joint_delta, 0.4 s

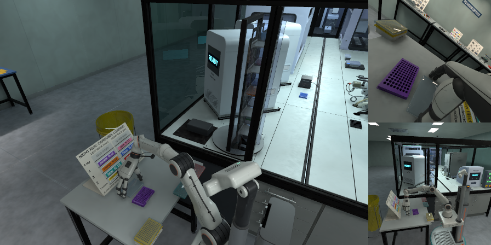R joints 19 37 71 4 103 -145, 658 -70 19, -1 2 -100, 6 100 2, 136, tips 21 -14 176, 34 146 177, 9 147 178, -14 57 93, -30 55 84. Torso joints 368. Base. Camera -116 588 1094, 43 -73 -53, -86 -50 -1

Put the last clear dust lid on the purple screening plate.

R499502498497498503489t500509501i500493501m499492500r500500500l500500500 B500500500
